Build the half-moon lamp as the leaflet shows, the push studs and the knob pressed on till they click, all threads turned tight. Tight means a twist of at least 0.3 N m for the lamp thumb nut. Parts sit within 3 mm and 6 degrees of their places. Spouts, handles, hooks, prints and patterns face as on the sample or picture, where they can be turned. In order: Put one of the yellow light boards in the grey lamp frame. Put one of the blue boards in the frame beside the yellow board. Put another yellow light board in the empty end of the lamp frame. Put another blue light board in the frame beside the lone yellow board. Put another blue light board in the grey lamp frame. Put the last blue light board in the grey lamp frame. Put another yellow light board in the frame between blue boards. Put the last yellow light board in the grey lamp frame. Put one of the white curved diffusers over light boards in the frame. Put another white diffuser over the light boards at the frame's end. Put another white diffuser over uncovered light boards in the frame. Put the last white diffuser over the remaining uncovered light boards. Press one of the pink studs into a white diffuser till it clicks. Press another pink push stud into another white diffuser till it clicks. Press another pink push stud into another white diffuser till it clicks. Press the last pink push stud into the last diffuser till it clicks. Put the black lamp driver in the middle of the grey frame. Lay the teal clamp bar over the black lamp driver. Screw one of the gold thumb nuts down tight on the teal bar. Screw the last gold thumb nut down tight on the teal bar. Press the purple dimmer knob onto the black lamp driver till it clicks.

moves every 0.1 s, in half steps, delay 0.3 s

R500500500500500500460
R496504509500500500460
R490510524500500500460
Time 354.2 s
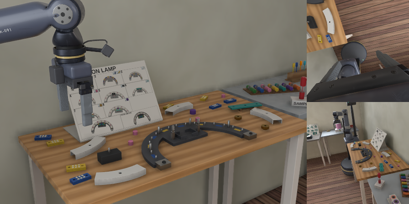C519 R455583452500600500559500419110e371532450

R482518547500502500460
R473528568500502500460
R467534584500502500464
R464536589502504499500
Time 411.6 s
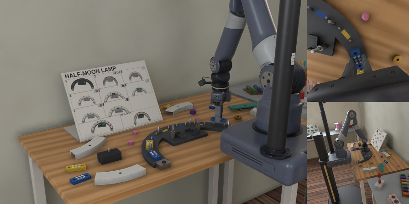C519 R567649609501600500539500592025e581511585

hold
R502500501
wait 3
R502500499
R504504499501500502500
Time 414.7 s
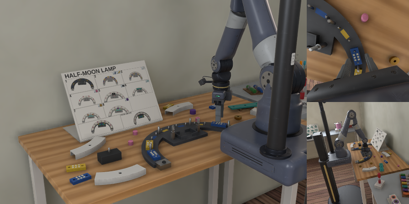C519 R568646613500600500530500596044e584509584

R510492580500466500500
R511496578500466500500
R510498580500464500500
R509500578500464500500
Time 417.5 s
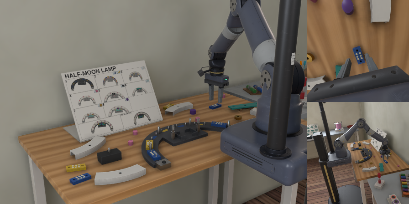C519 R574650673500600499437501578044e589534614

R500528500
R501520498
hold
hold
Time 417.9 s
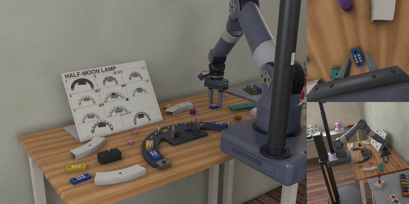C519 R574656674500600500436500577044e588537616

R499498498500498500478
hold
hold
hold
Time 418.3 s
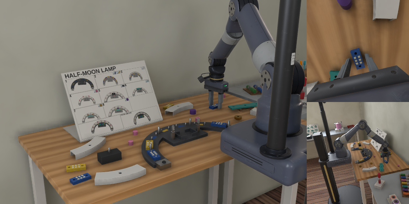C519 R574657674500600500436500576040e588538617

hold
hold
R502484499
R501464498501502502500
R494440487501504502500
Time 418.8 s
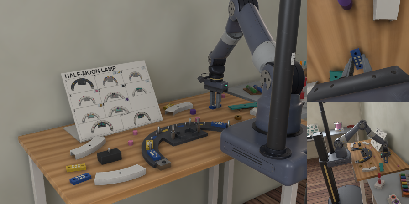C519 R574657674500600500435500576025e588538617

R482426474500508500500
R466434451499510498500
R452450432500510500500
R443470420500510500500
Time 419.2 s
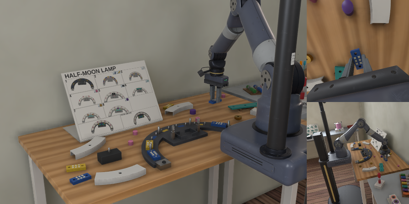C519 R572646671499600500438499578025e588530611

R440484417498510501500
R439494415498512501500
R441498414500512500500
R439498413500510500500
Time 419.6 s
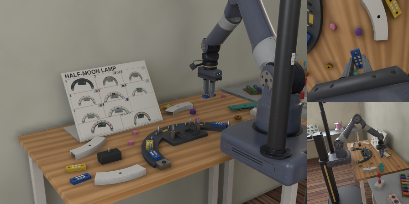C519 R560639655500600500444500583025e583520599

R439498415501510502500
R439500415499512502500
R439500415498512501500
R439504415498510501500
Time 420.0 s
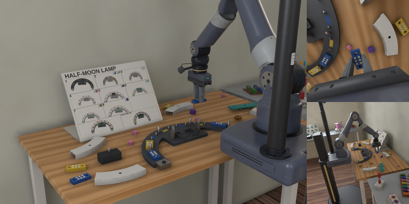C519 R547639636500600501452499588025e576515590

R442510416501510502500
R449524429501510502500
R461538442498508501500
R478542467
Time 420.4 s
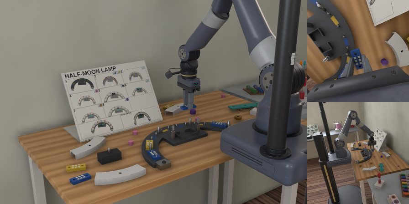C519 R533640617499600501459499591025e569513581

R495534489500502500500
R502518501
hold
hold
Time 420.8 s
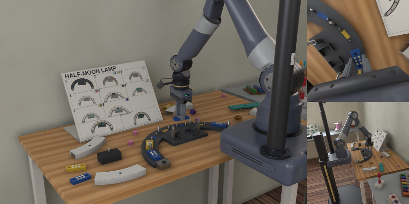C519 R528648609500600500463500593025e561517581

R502498499
hold
hold
hold
R502500501
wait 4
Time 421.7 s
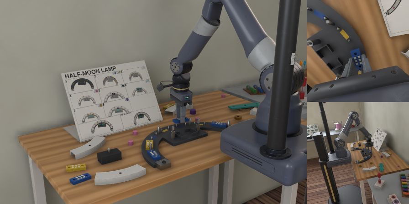C519 R528649610500600500463500593025e561518582

R503502497498500501500
R505506495
R503508497
R502508499
R502508499
R502508499
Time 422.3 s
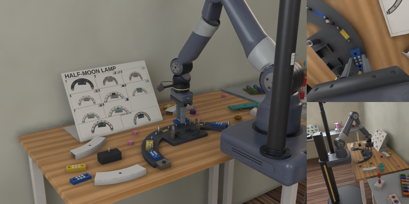C519 R528651609499600499463500593025e560519582

R502508499
R502508499
R502510499
hold
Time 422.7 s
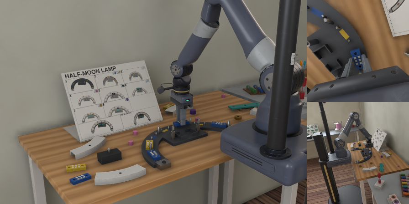C519 R528653609500600499463500593025e559520583

R502502499
hold
hold
R502500499500498500510
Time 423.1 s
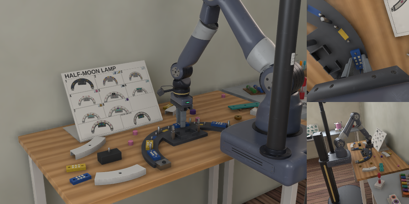C519 R528654609499600499463500593025e558521584

hold
hold
hold
hold
hold
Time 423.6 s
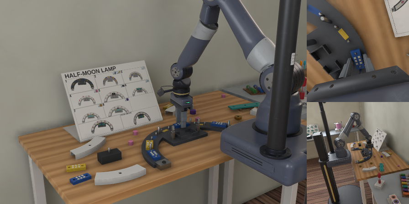C519 R528655609500600499462500593035e558521584

R502482499
R499460496501500502509
R490438486501498502500
R478426471500496500500
R457434450500494500500
R442454433500494500500
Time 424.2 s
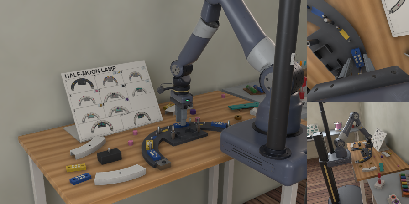C519 R528649608499600500462500593040e562516580

R433474423500494500500
R433490421500494500500
R430496420498494501500
R430498420498492501500
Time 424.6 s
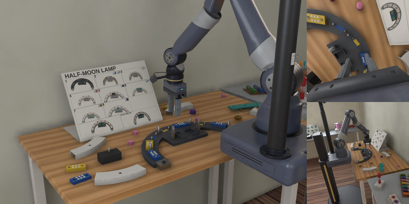C519 R517636596499600500458500591044e561511568

R430500418498492501500
R432500419500494500500
R431500421501494502500
R430498420499494502500
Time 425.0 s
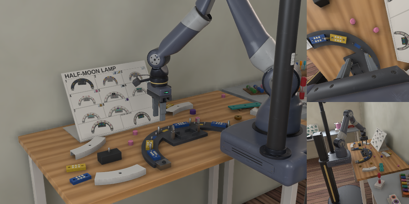C519 R502636578500600500453500588044e553514559

R433498421498494501500
R430500420498494501500
R430500420499494502500
R430498420501494502500
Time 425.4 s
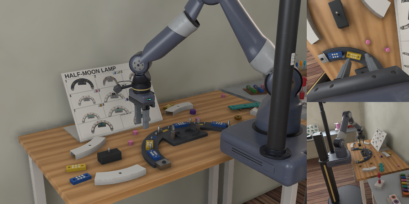C519 R486636560500600500449500586044e545519550

R433498421500494500500
R432500419498492501500
R430500418499492502500
R431502421501494502500
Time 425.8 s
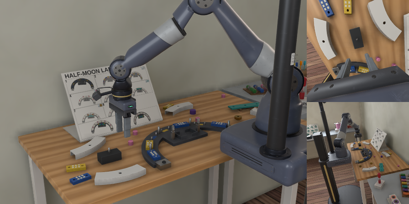C519 R471636542500600500445500584044e537527542

R431510421500494500500
R433520423498494501500
R443538435499494502500
R455554448501494502500
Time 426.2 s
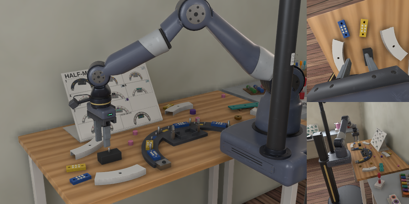C519 R455636524500600500441500581044e528539532

R475552468
R490540486498498501500
R498520499499498502500
hold
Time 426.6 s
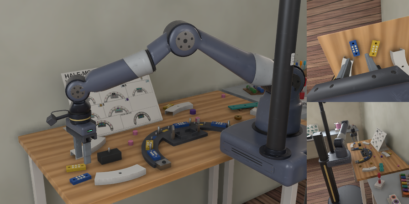C519 R443646511500600500437500578044e520557526

hold
hold
R503502497500502500500
R504508493500504500500
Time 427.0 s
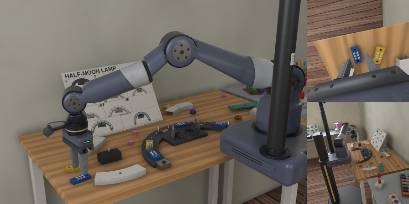C519 R443650510499600499437500577044e520559526

R504522493499506498500
R503532497499506498500
R502528501
R502518501
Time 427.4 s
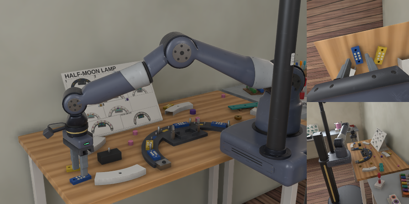C519 R443652509500600499439500579044e519560525

hold
hold
R502498499499500502478
hold
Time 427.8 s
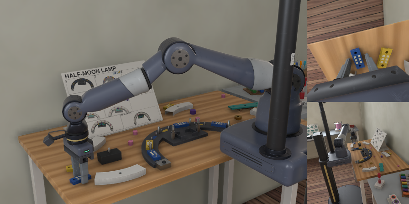C519 R443657509500600499440501580044e518563525

R502498501500500500500
hold
hold
hold
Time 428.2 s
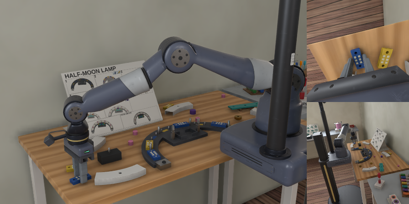C519 R443657509500600499440501580025e518563525

R502482501
R505464503
R511440511500494500500
R521426525500490500500
R540432547500486500500
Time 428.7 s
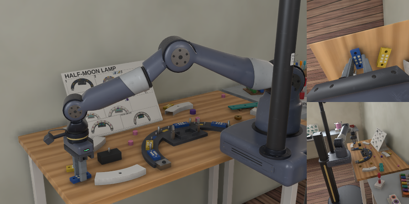C519 R443654509499600499440501580025e519560525

R558452567500484500500
R565470580500484500500
R568484581500484500500
R570494580501484498500
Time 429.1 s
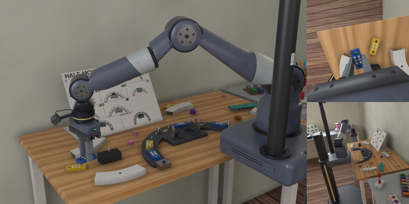C519 R451640519499600499432500574025e526543531

R570496580501486498500
R568498581500486500500
R568498583500484500500
R568498583500484500500
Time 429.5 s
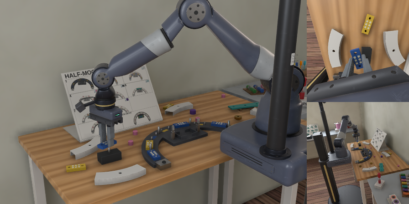C519 R466639537500600499424501565025e534530540

R570498582500484500500
R570498582502484499500
R570500582502484499500
R567502579499486498500
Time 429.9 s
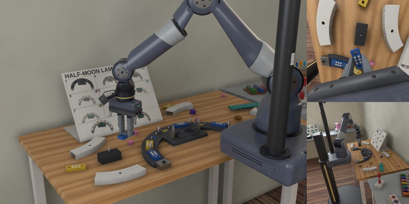C519 R480639555499600498417500555025e542522550

R565508578499486498500
R559524571502486499500
R551536559502488499500
R532540533500492500500
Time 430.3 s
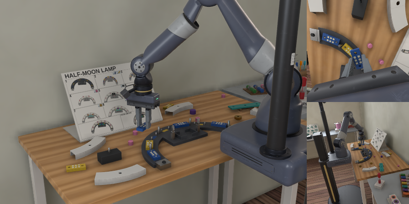C519 R495640573500600498411501545025e548518559

R511536509
R502522499
hold
hold
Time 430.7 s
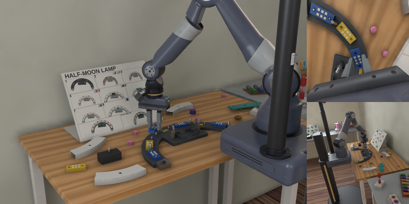C519 R501648581500600498408501540025e547521565

hold
R501500502
R499502502
R499506502
R501506502
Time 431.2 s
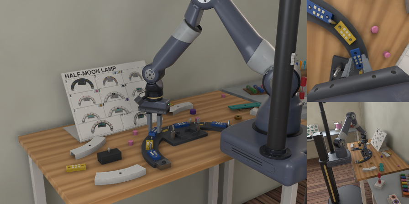C519 R501649581500600499408501540025e546521565

R502508501501500502500
R502508501
R502508499
R502508499
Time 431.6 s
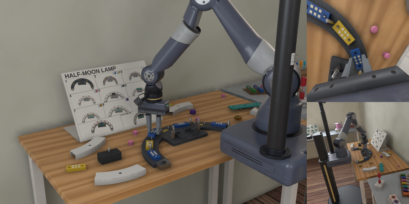C519 R500651582500600499408500540025e545522566

R502510499
R502508499
R502506499
hold
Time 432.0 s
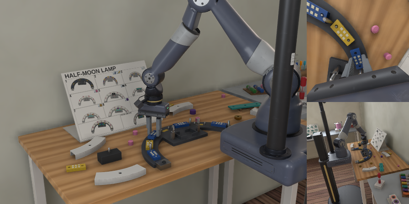C519 R500653582500600499408500540025e544524566

hold
R502498501500500500510
hold
hold
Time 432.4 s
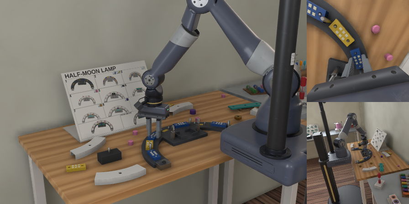C519 R500654582500600499408500540025e543524566

hold
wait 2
R502484499
R499468496500502500509
R486452485500510500500
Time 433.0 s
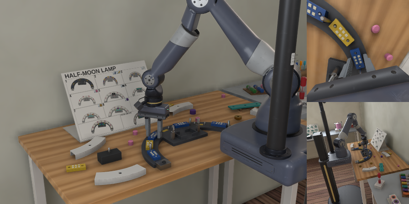C519 R500654582500600499408500540035e543525566

R467444472500520500500
R449454456500526500500
R434472441500528500500
R427486437500528500500
